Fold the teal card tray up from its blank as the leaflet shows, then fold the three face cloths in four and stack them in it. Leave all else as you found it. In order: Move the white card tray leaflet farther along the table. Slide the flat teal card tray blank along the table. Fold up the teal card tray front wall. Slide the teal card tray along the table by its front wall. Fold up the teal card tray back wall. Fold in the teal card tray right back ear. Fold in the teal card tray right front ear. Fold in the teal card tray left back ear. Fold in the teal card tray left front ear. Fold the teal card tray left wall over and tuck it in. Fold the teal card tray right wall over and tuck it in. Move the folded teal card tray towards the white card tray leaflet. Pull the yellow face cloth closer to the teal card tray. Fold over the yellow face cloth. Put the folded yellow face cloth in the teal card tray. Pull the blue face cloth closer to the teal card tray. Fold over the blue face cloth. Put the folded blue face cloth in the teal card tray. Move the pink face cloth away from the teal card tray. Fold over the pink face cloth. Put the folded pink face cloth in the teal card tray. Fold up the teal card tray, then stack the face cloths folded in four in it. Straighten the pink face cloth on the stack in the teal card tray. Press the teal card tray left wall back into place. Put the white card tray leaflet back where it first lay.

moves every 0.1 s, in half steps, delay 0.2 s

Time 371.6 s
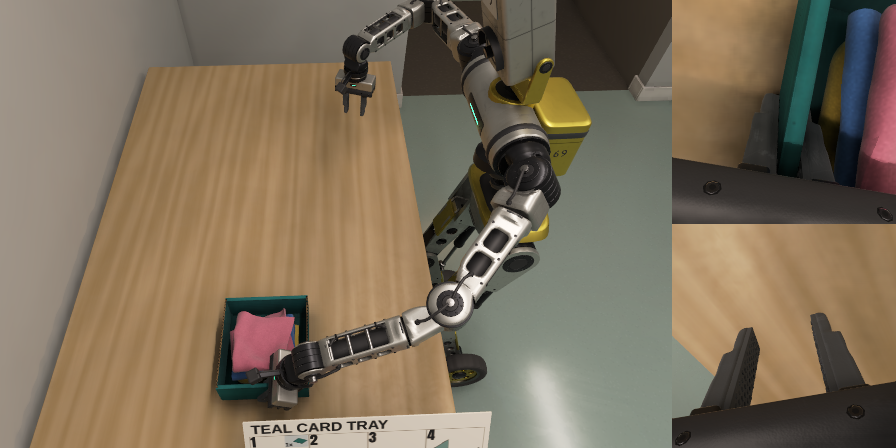C552 R516746556500600499404500529040e570685601 L462773346448585498495499600009e557708366

hold
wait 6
L501536494498500499510
L501524498
L500510500
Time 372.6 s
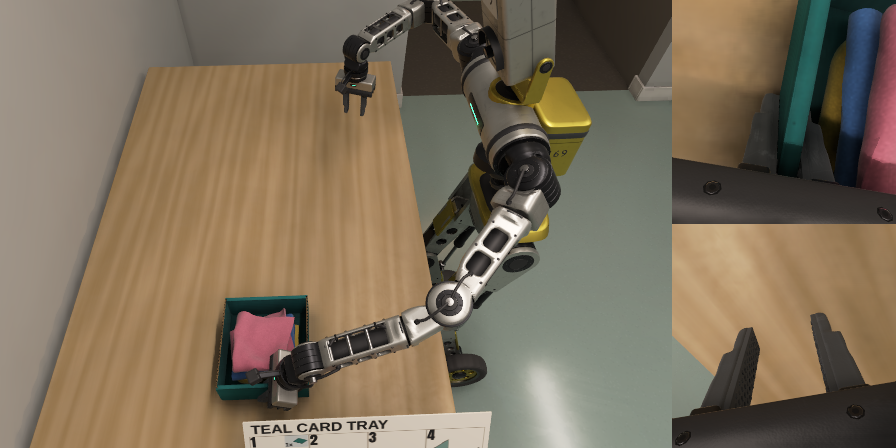C552 R516746556500600499404500529040e570685601 L462773346448586499495499600009e557707366

L498494504
L498480499
L497464501
L500450500
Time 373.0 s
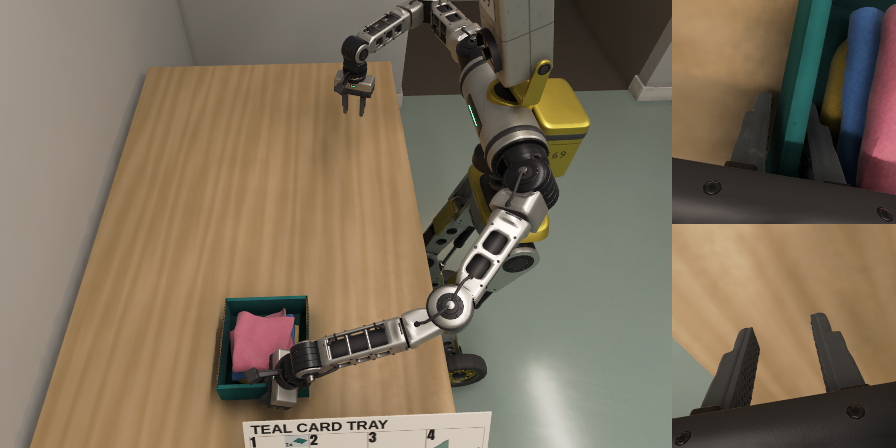C552 R516746555500600500404500529040e570685601 L463773346450587498495500600019e558707364

L504444500
L507438499500500500500
L509436500500500496500e513466482
L513432502500500491500
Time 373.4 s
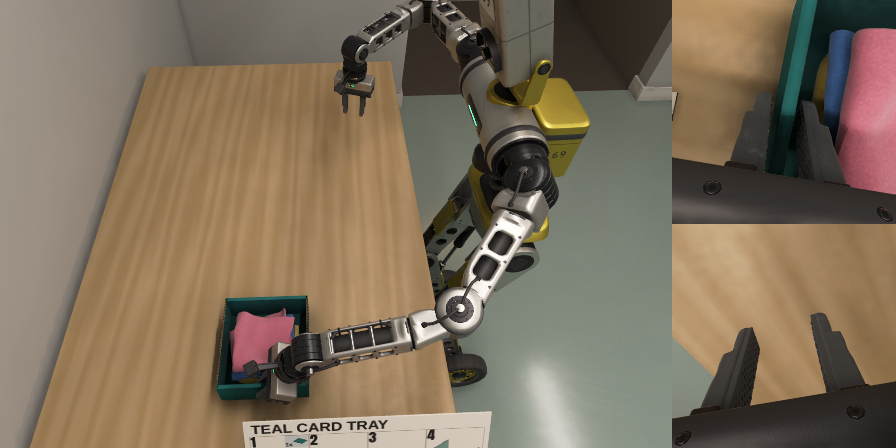C552 R516746555500600500404500529040e570685601 L463761346449586498495500600019e562702359

L515436501501500489500
L511462501502500492500
L502488501
hold
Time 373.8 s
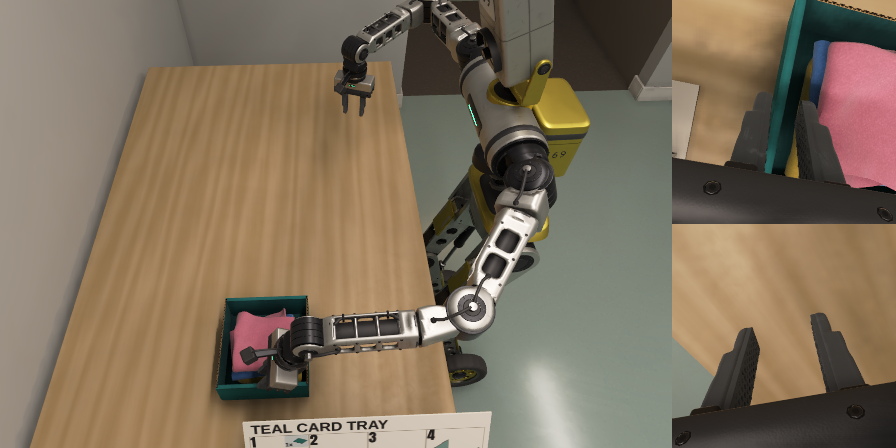C552 R516746555500600500404500529040e570685601 L466747346454589498495500600019e563695357

hold
hold
hold
L500502500
hold
L500502500
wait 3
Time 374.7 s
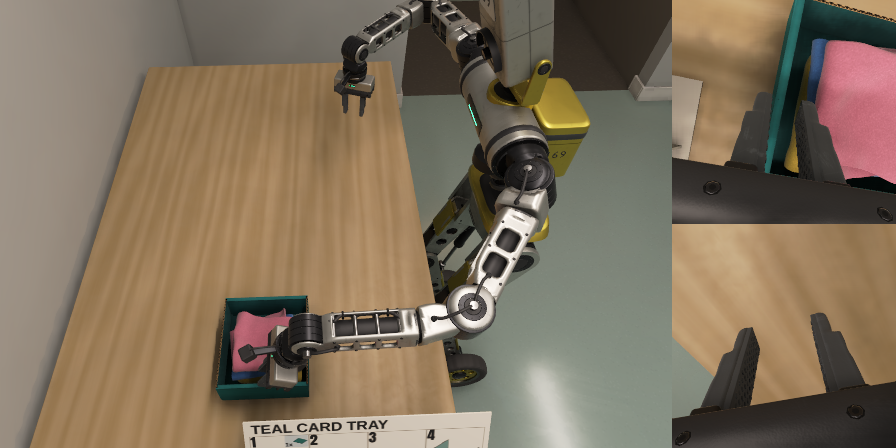C552 R516746555500600500404500529040e570685601 L466747346455589498495500600019e562695357

L506488501497498496540
L513472502495498491540
L519456502494496488536
L524446500492496485500
L531436499490494480500
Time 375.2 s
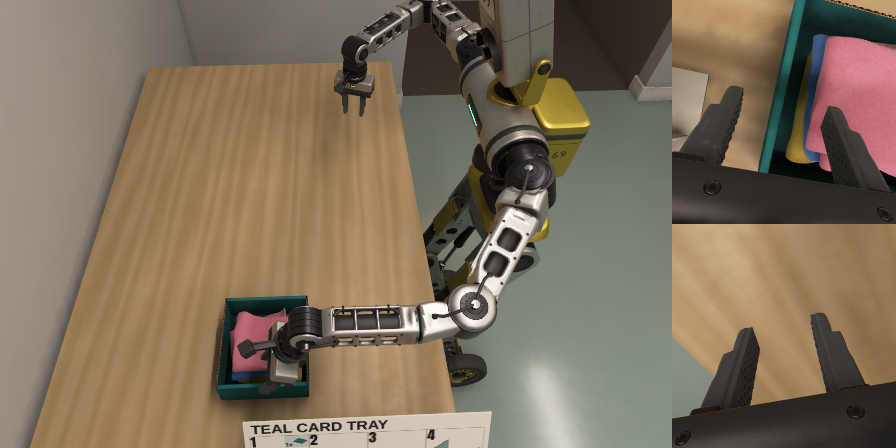C552 R516746555500600500404500529040e570685601 L469741347460591495493503600065e563693356

L536430499489494477500
L537430502488494474500
L538434500488494474500
L537438497488494474500
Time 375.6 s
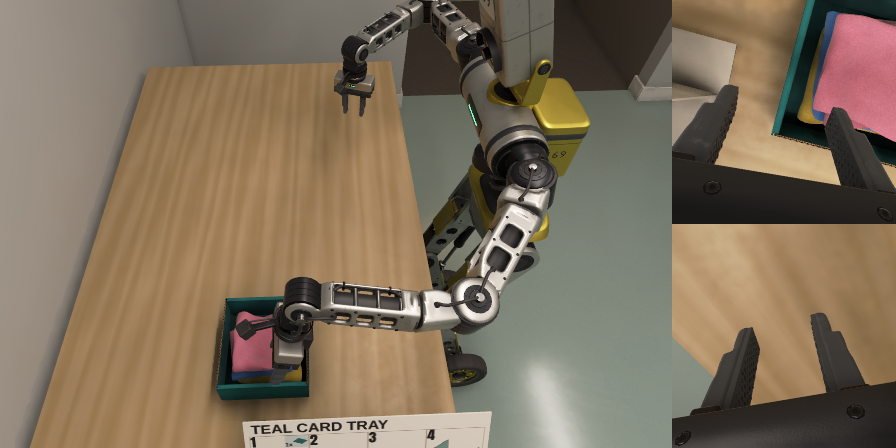C552 R516746555500600500404500529040e570685601 L476726347476596485490512599066e560686357

L538442494488494474500e482464509
L538444489488492474500
L538444485488492474500
L539446479488494474500
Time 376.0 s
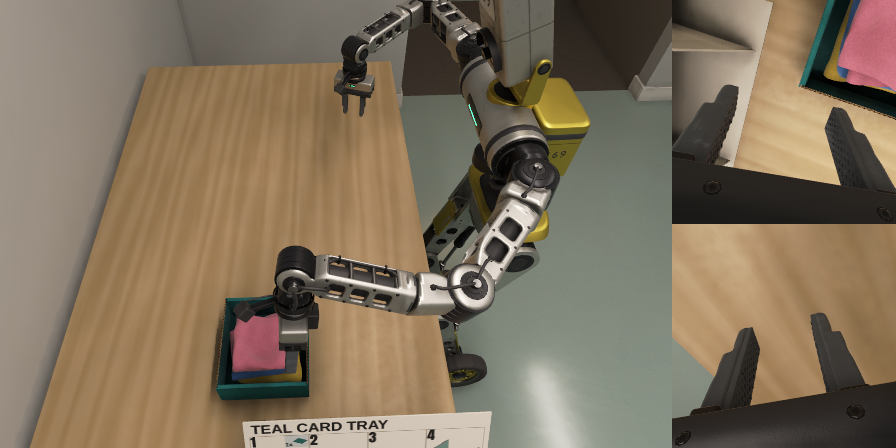C552 R516746555500600500404500529040e570684601 L485713345495597476489523597066e557679359

L539450474488494474500
L539458470487494476500e496458509
L540468468487494476500e504444506
L545478461488494474500e504450506
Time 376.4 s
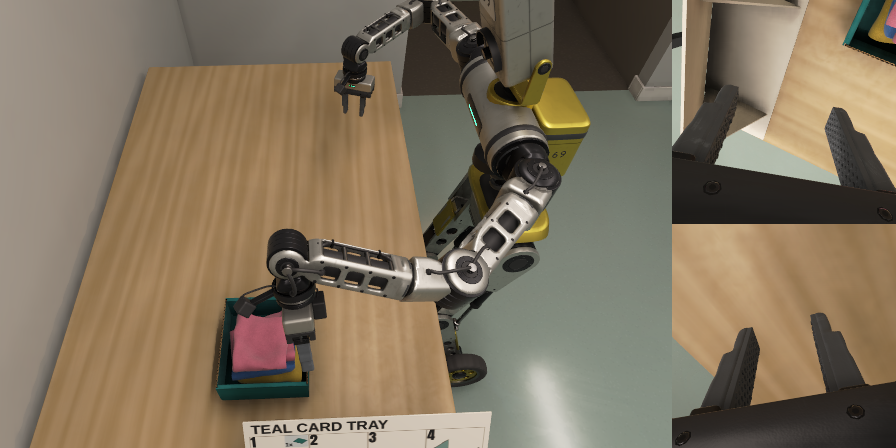C552 R516746555500600500404500529040e570684601 L493702340515593467490534593066e554671362

L547490456488494474500e507466503
L547508447489494477500e511488496
L548520441490494480500e511504490
L542524444491494482500
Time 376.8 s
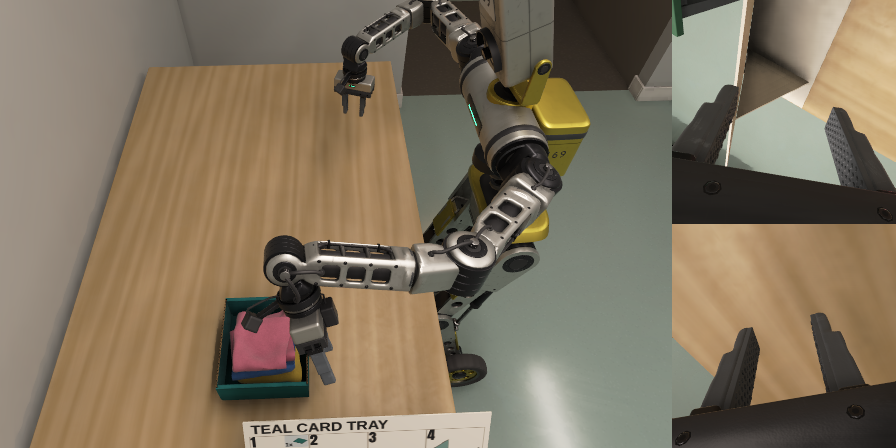C552 R516747555500600500404500529040e570685601 L504699330534585460493544589066e556663362

L531524453493496488500
L522520466495498491500
L515514478496500494500
L507506490
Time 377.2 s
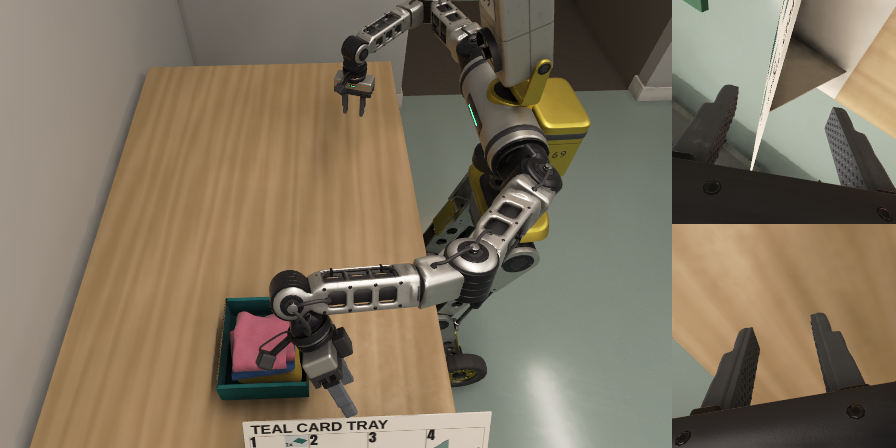C552 R516746555500600500404500529040e570684601 L511704320544579457495549587066e557666360

hold
hold
hold
hold
L504508497500500500472
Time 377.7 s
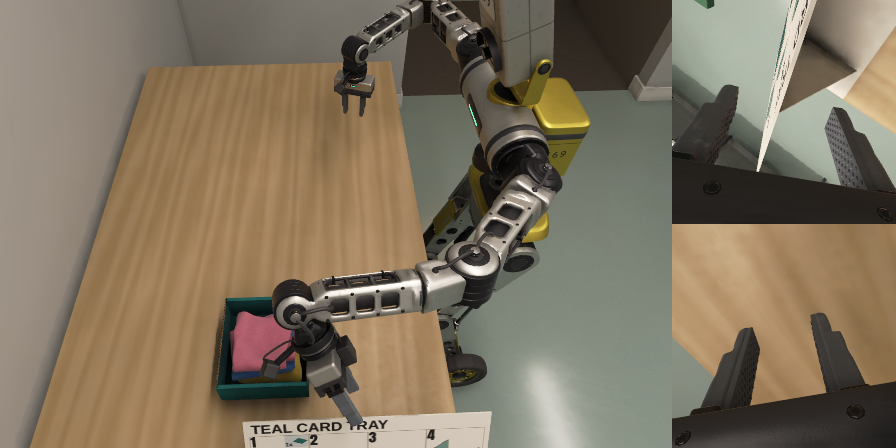C552 R516746555500600500404500529040e570684601 L512705319544578457496550586066e558667359

L508516493
L513524486
L517530482
L517534482
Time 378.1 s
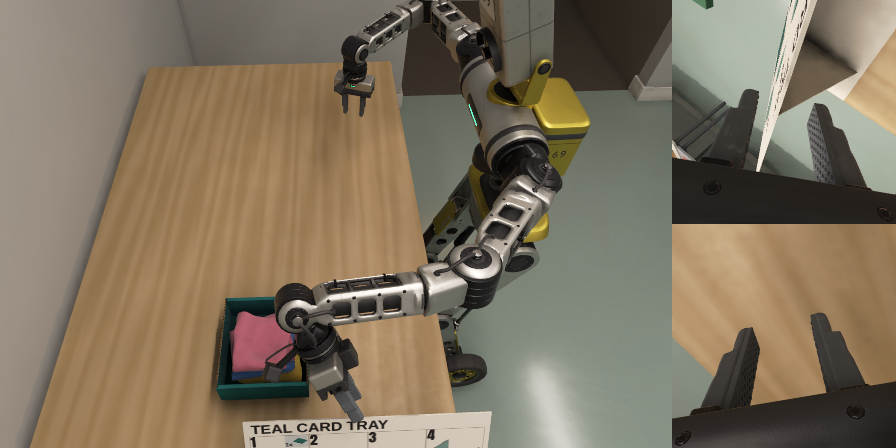C552 R516746555500600500404500529040e570684601 L514708317544578457496550586038e560668358

L517534482
L517532482
L517530482
L514526484
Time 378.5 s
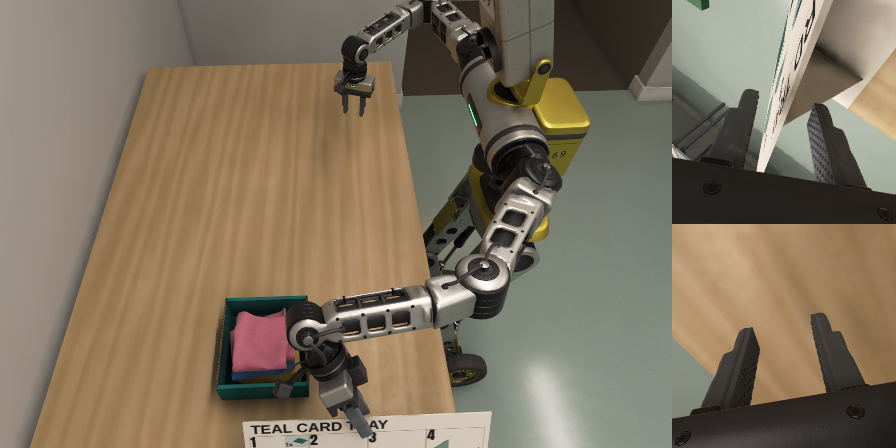C552 R516746555500600500404500529040e570684601 L518716313545578457496550586038e563671355

L510520489
L504510495
hold
hold
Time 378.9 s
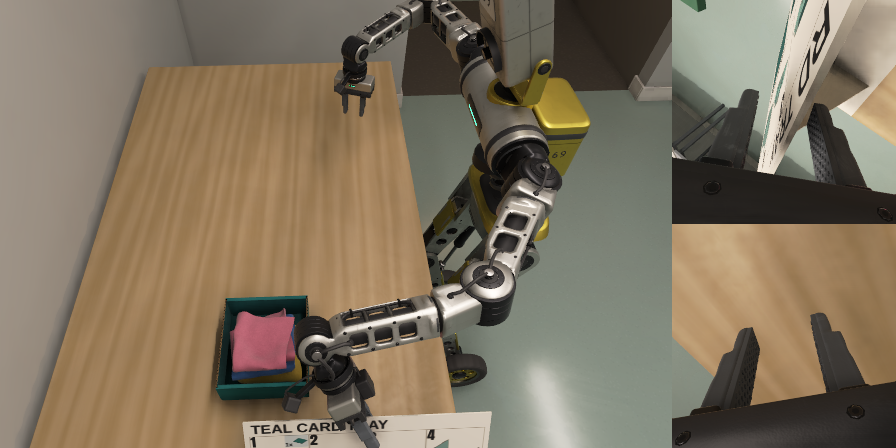C552 R516746555500600500404500529040e570684601 L520720310544578457496550586038e565673354

hold
hold
L500498500500498500500
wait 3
L500500500500500500462
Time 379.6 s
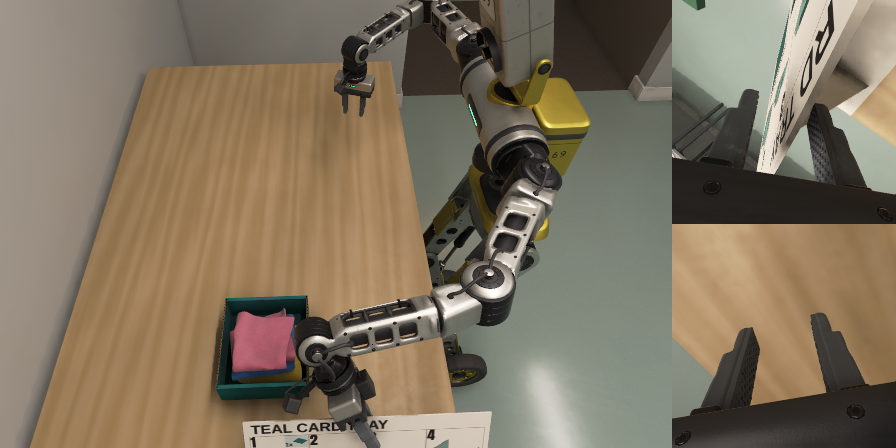C552 R516746555500600500404500529040e570684601 L520720310545578457495550586038e565673354

hold
hold
hold
hold
hold
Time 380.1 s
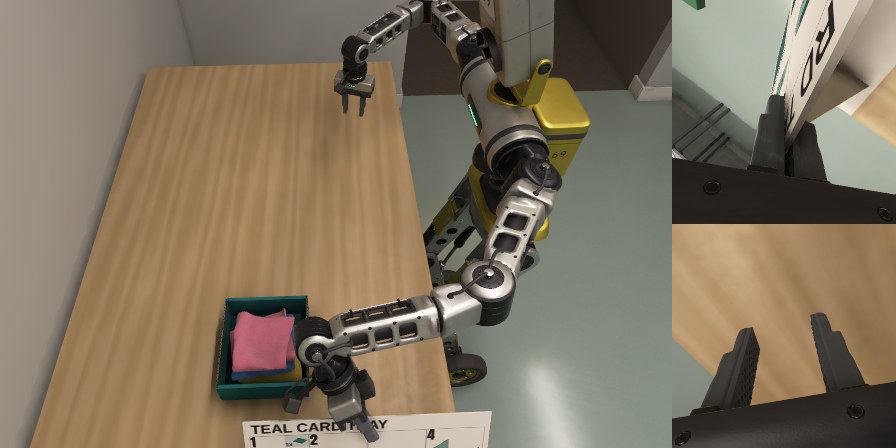C552 R516746555500600500404500529040e570684601 L520720311545578457495550586003e565673354

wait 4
R500496500 L500496500
R500482500e500482500 L500482500e499478502
R500466500e500468500 L500464500500500500500e499462502
R500460500e500464500 L500456500e500460500
R502466501e500464500 L500460500e500462500
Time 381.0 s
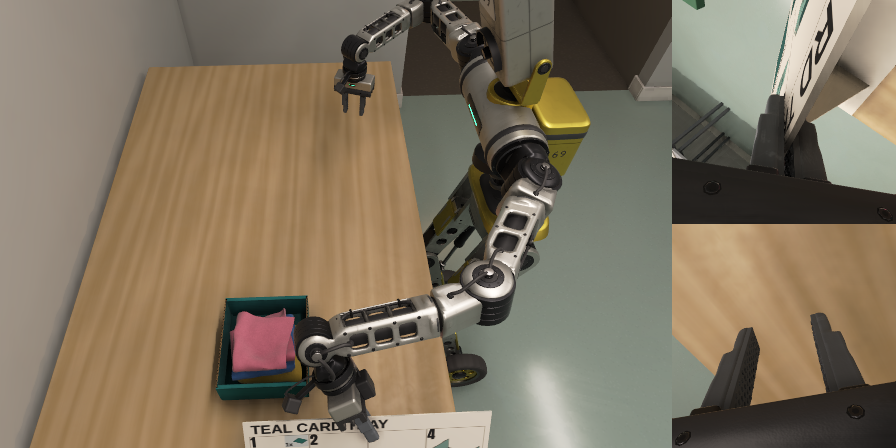C552 R515743555500600500404500529040e570681601 L520717310545579458495550587003e565669354

R502476501e500470500 L500474500e500470500
Re502484501
hold
hold
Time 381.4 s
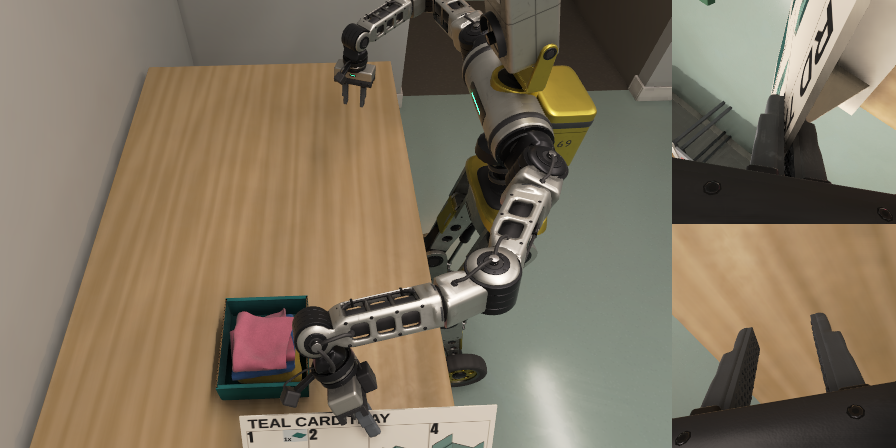C552 R516737555500600500404500529040e570675601 L520710310545579457495550587003e565663354

hold
hold
L500496504498496499500
L501496507498492499500
L503498512497488501500
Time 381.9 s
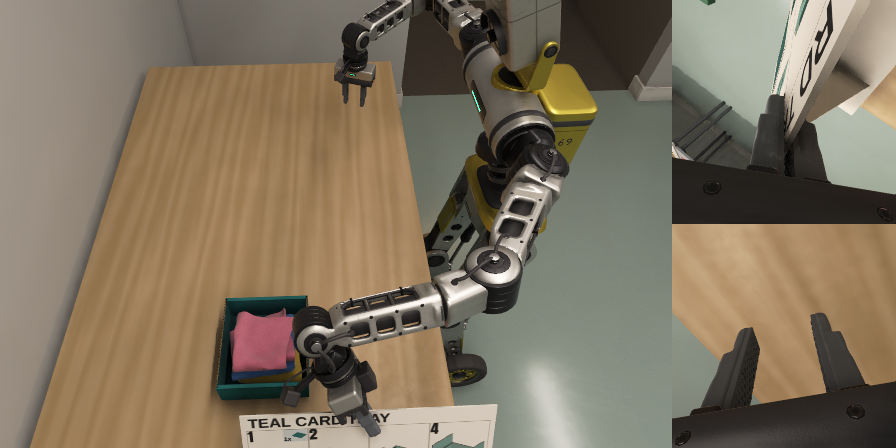C552 R516737555500600500404500529040e570675601 L520710310545579458495550587003e565663354

L503498517499484502500
L504498520500480500500
L505498522498478499500
L504498524497478501500
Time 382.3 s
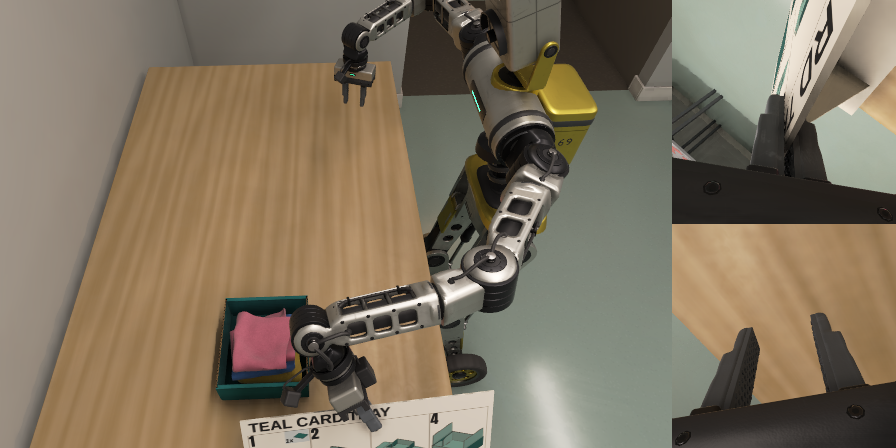C552 R516737555500600500404500529040e570675601 L521710313549579463485550586003e562663356

L504498524499480502500
R500500500 L506498525500480500500
L505498527498478499500e488490507
L504498529498478499500e487480509
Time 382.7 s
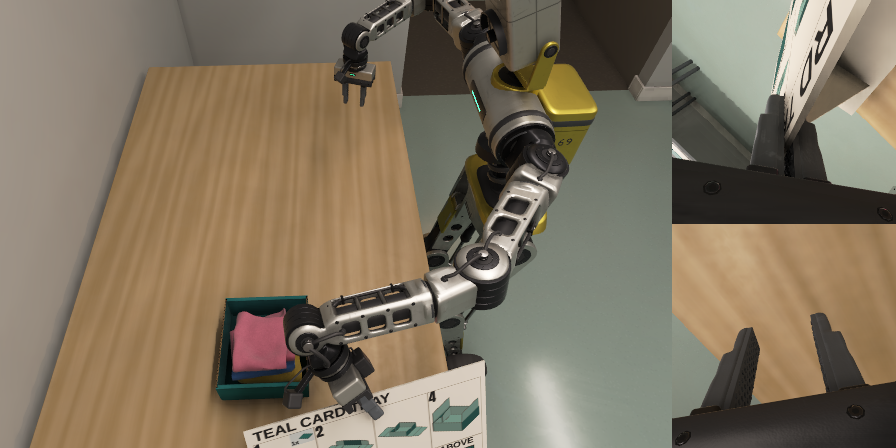C552 R516737555500600500404500529040e570675601 L522710319554579471471550582003e561664357

L504496529498478499500e491482509
L506498529500478500500e495484506
R500500500 L505498531499478502500e496480505
L504498533497478501500e497478505
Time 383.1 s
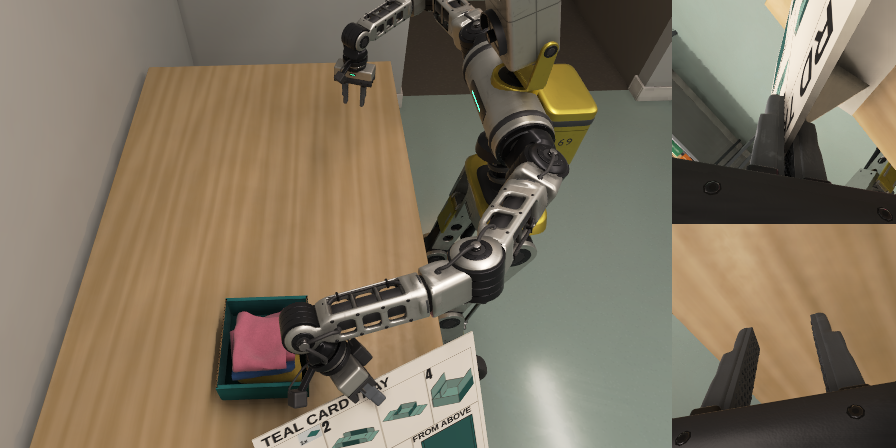C552 R516737555500600500404500529040e570675601 L523710325559578481457550575003e559660358

L504498533498480499500e497484505
L503498535500480500500e498486504
L504498537500478500500e499486502
L504496537498478499500e501484503
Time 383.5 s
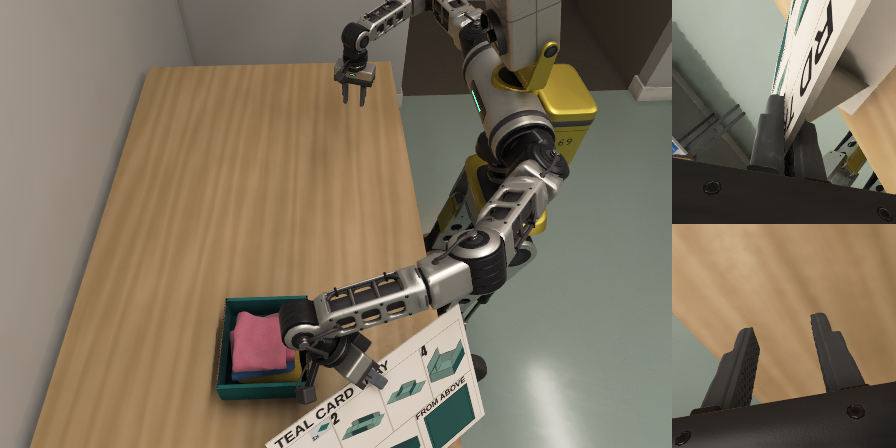C552 R516737555500600500404500529040e570675601 L524710332561579491445550567003e559656359

L504498539498478499500e502488501
L503498541500478500500e505492498
L503498541500478500500e509496495
L502498543498478499500e506496496
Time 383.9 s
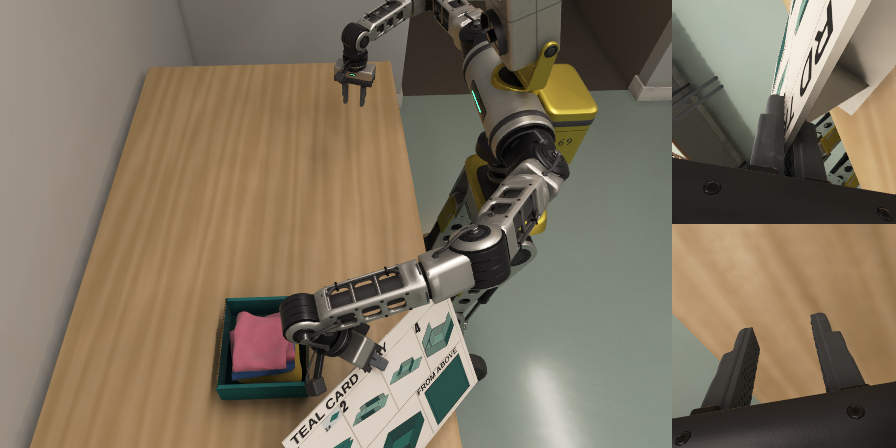C552 R516737555500600500404500529040e570675601 L525710341562579502434550556003e560654359

L502498547500480500500e506492496
L503498550500480500500
L502498552501478498500
L499498553501478498500
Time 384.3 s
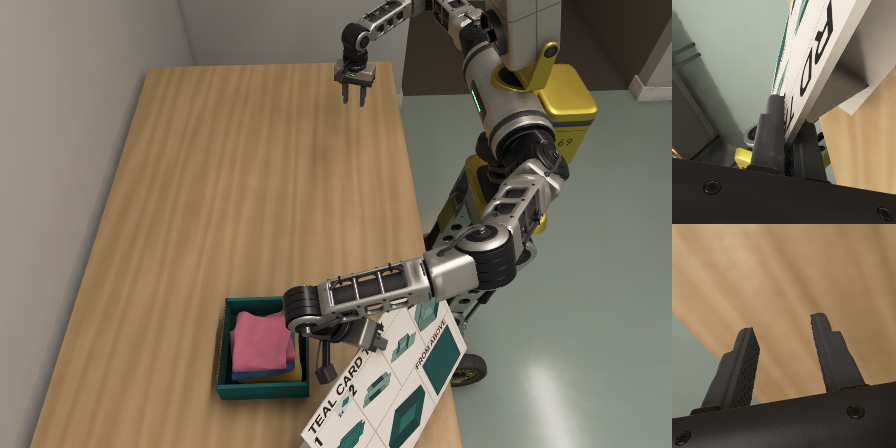C552 R516737555500600500404500529040e570675601 L525710351560579513425550544003e562652358

L499500555498478499500
L500498551500482500500e511508490
L500498542500484500500
L501498531501488498500
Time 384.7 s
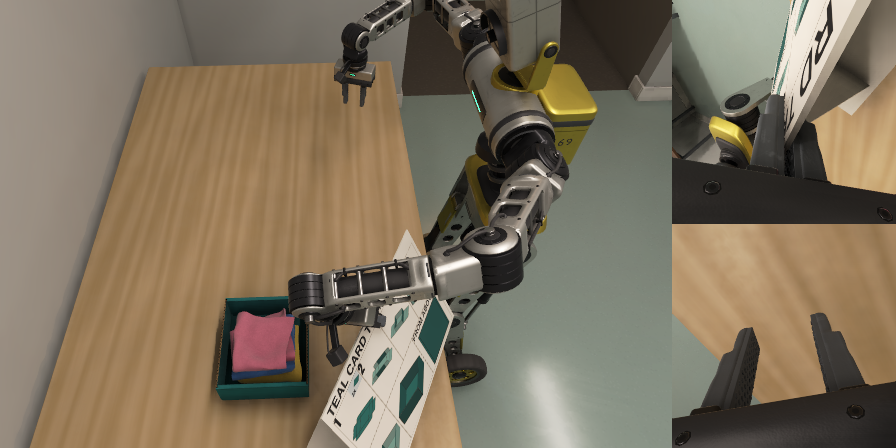C552 R516737555500600500404500529040e570675601 L525710363557579522419550531003e565653356

L499498522501492498500
L499498511
hold
hold
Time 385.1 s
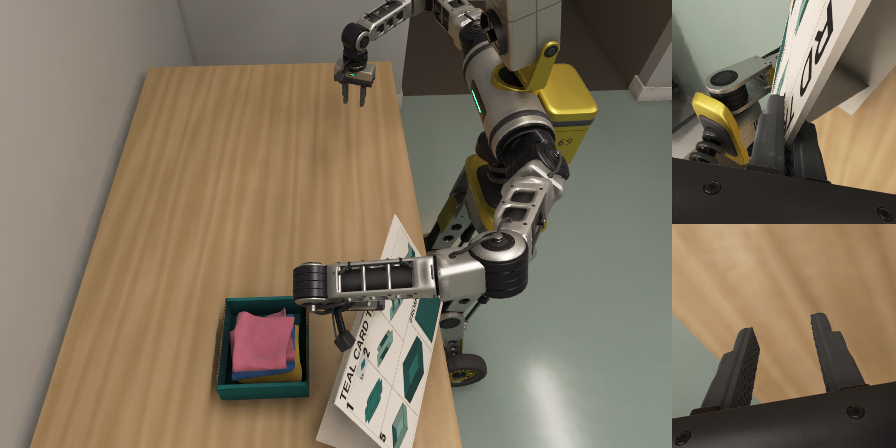C552 R516737555500600500404500529040e570675601 L525710369555579528417550524003e565654356

L498498513500498500500
L498498528500494500500
L496498540501492498500
L495500553499488497500
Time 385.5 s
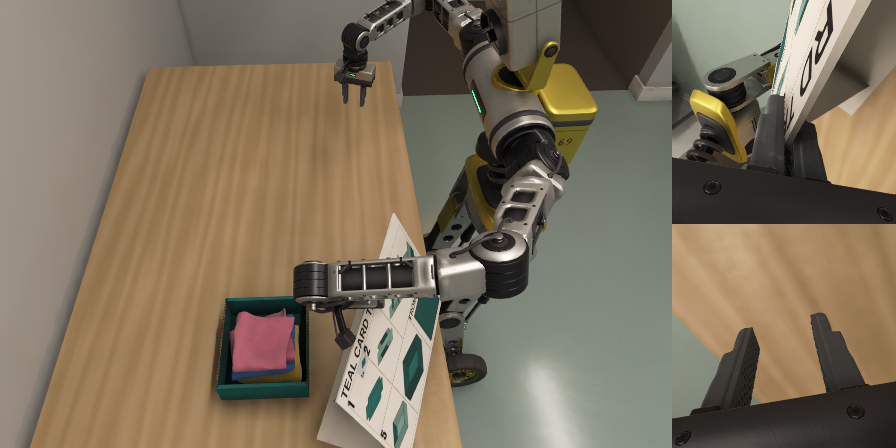C552 R516737555500600500404500529040e570675601 L525710372555579528416550523003e566653355

L494500564499486497500
L494498570500486500500
L494498570500486500500e495506502
L492498569501486498500e491506505
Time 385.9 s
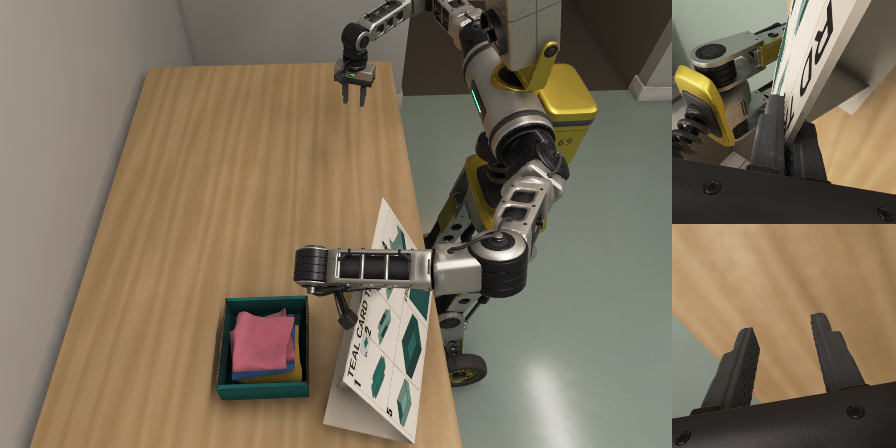C552 R516737555500600500404500529040e570675601 L523711384552578533415550515003e565653356

L491498571501486498500e487498509
L491498571500486500500e488502507
L491498571500488500500e486510507
L492498569501490498500e478502514
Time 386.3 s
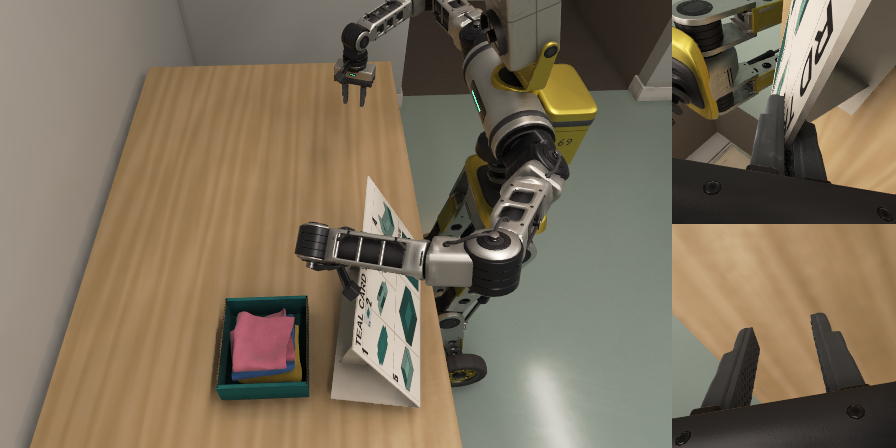C552 R516737555500600500404500529040e570675601 L521710400548579539414550506003e562654357

L492498569501494498500
L490498568500496500500
L490500568500494500500
L490498568501494498500
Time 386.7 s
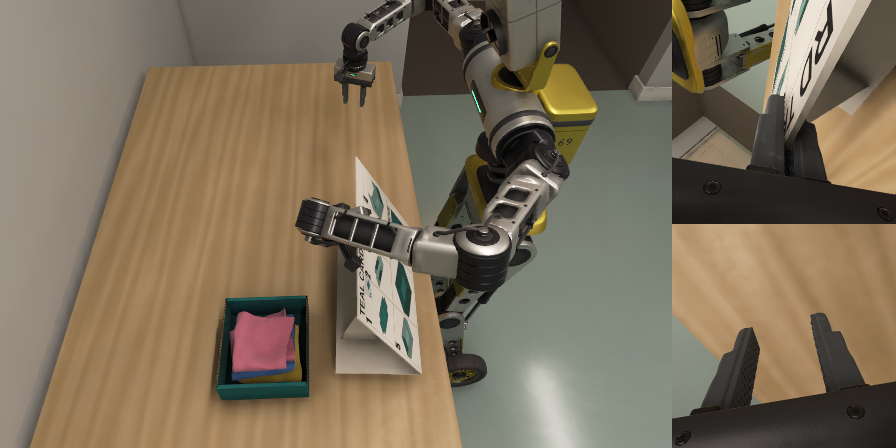C552 R516737555500600500404500529040e570675601 L519710415545578542413550500003e557654361

L487498569501496498500
L487498569500496500500
L487498569500494500500e470488535
L488498567500494500500
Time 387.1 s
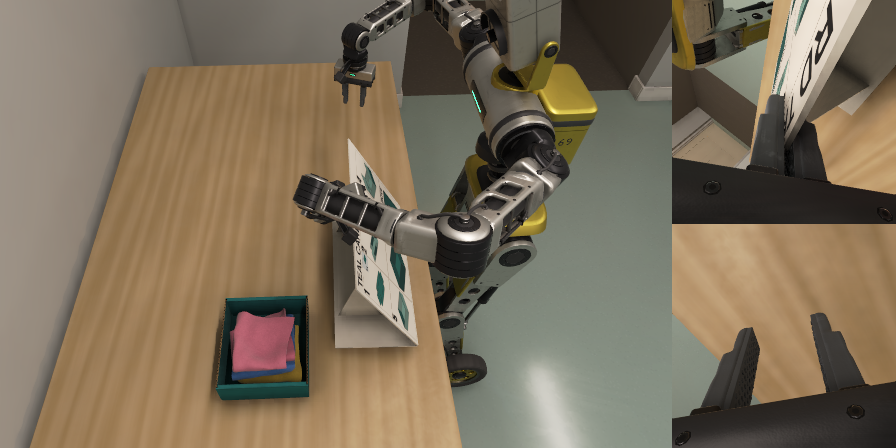C552 R516737555500600500404500529040e570675601 L516711431544578544414550496003e550653367

L486498567
L484498567
L484500567
L484500567
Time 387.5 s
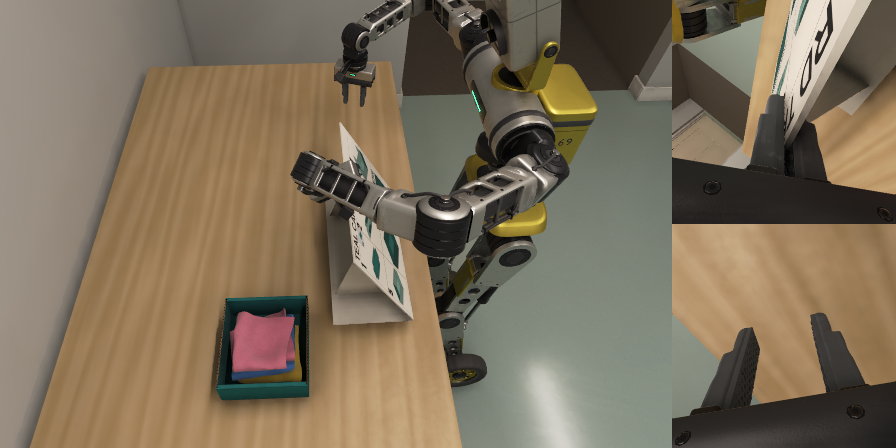C552 R516737555500600500404500529040e570675601 L513710446542579546413550494003e542652376

L480500566501498498500e470496554
L475500563e470508554
L465502556e471524553
L455504548e470528559
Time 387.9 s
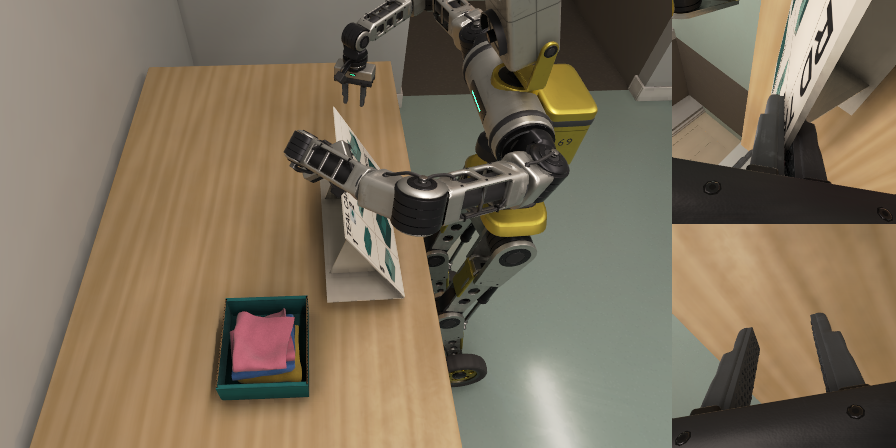C552 R516737555500600500404500529040e570675601 L508711461542578546414550493003e535653388

L445506536500500500500e474530561
L442510525e476540560
L449518514
L461524504
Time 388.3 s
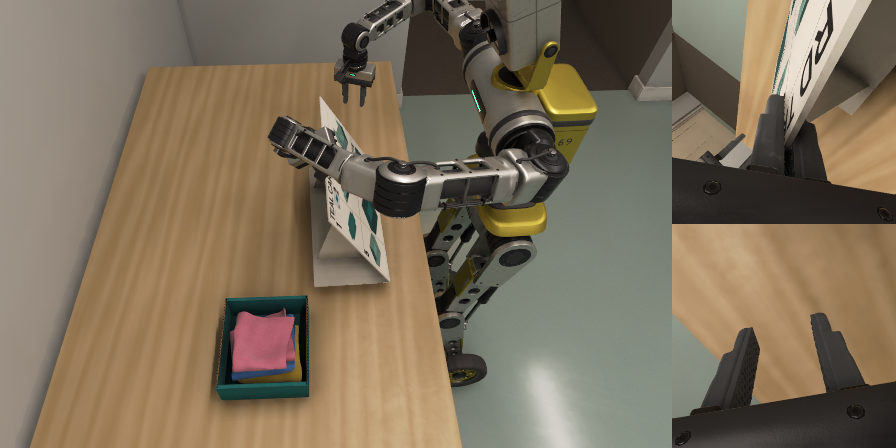C552 R516737555500600500404500529040e570675601 L497712470542579545414550493003e529660402

L472522498
L483516499
L492508498
hold
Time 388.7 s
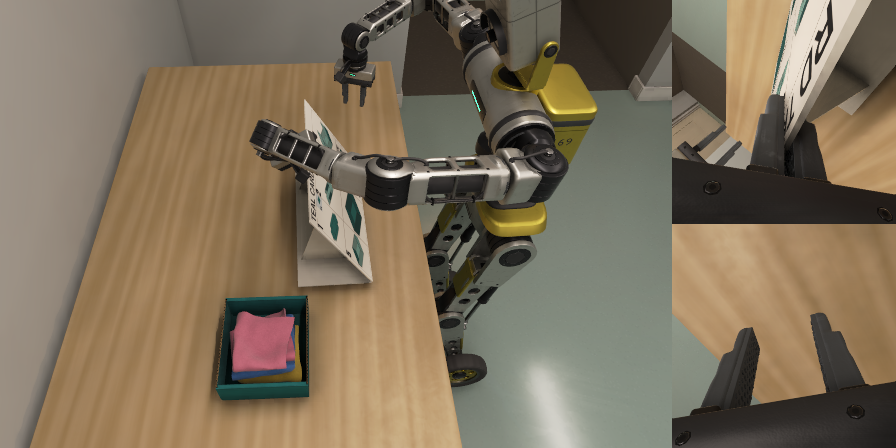C552 R516737555500600500404500529040e570675601 L490717471542578546414550493003e527665408

hold
hold
L502500501
L500502500
L501506498
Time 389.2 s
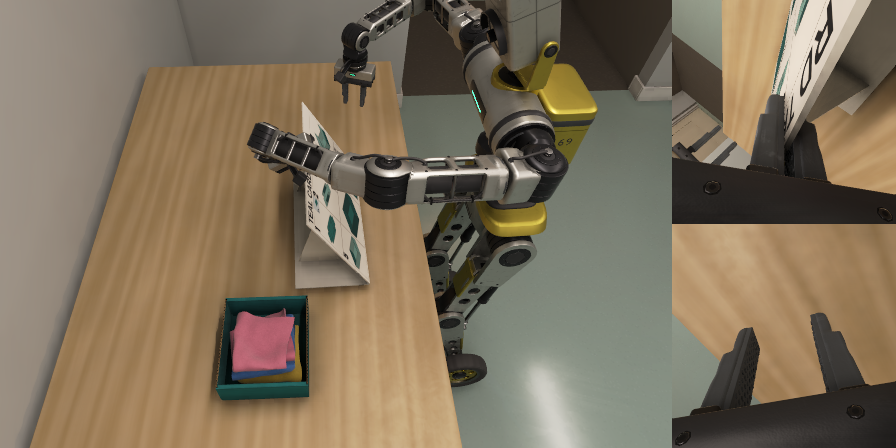C552 R516737555500600500404500529040e570675601 L489718471542579546414550493003e527666408

L500506500
L500506500
L502504501
L502504501
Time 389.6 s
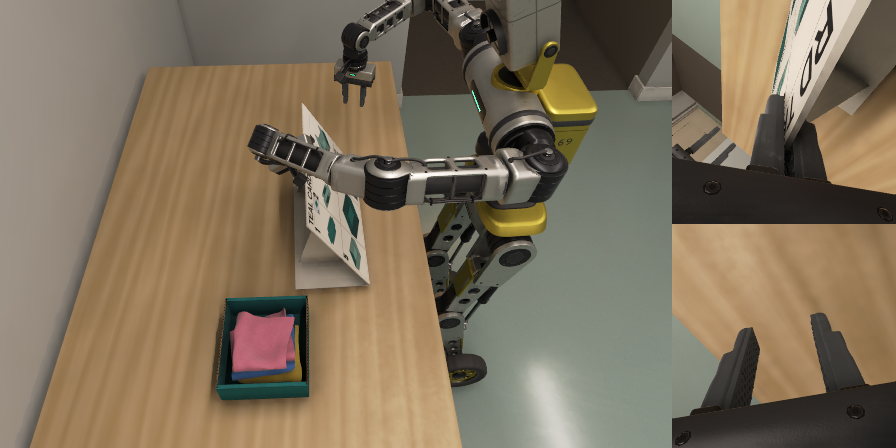C552 R516737555500600500404500529040e570675601 L489719471542579546414550493003e527667409

L501504498
L501506498
hold
L500498500
hold
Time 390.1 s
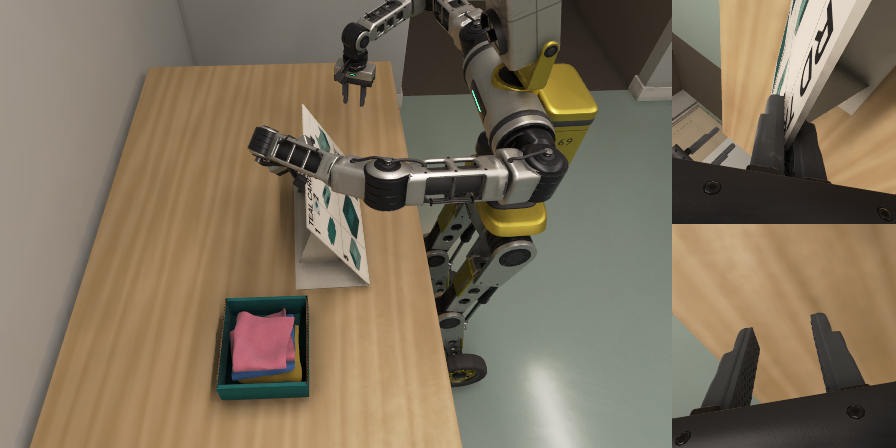C552 R516737555500600500404500529040e570675601 L489720471542578546414550493003e527667409

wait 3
L501500498
L499500497500500500540
L498494495500500500540
L494486490498500499535
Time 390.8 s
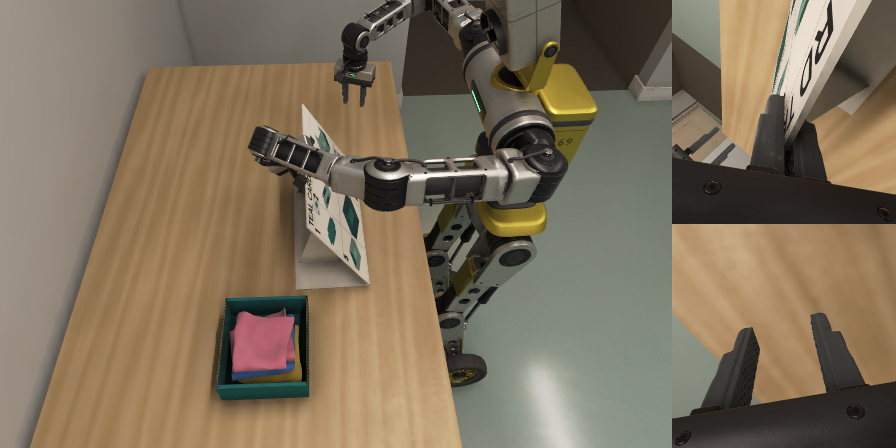C552 R516737555500600500404500529040e570675601 L489720471542578546414550493020e527667408

L488478488
L484474486
L484470483
L483466481
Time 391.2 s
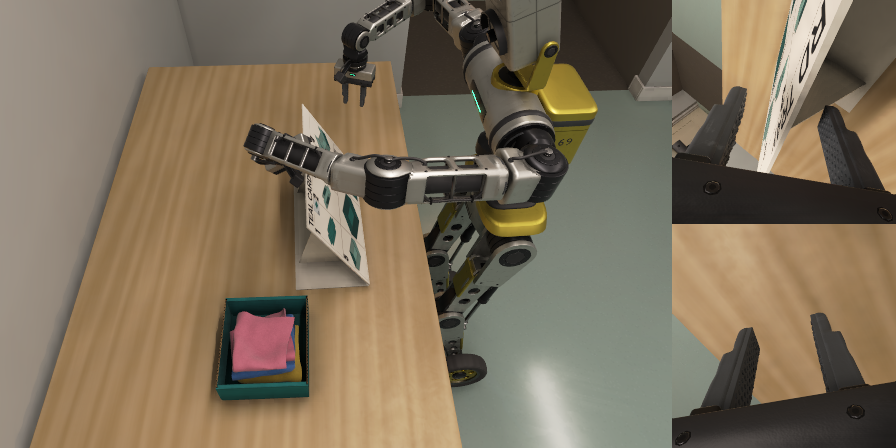C552 R516737555500600500404500529040e570675601 L486715469542578546414550493055e527666409

L480466482
L480466482
L487468481499504502500
L492472479500506504500
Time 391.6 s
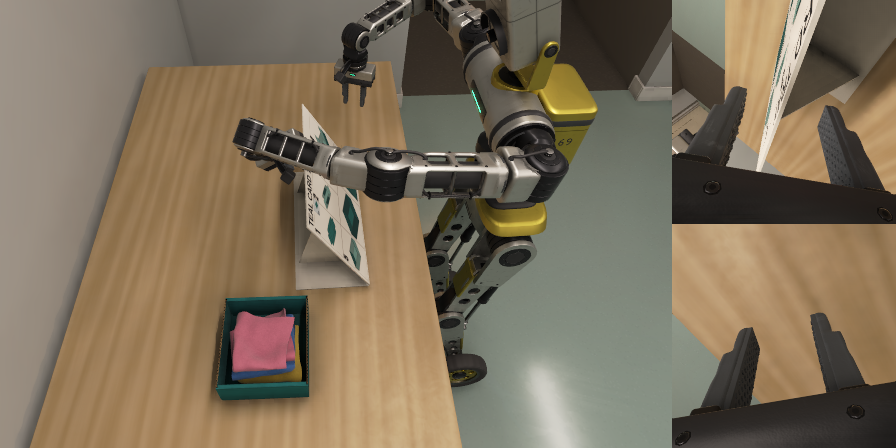C552 R516737555500600500404500529040e570675601 L482708464542578546414550493055e526663413

L497476479500510504500
L499478478498512504500
L502482481498514504500
L502482481499514506500
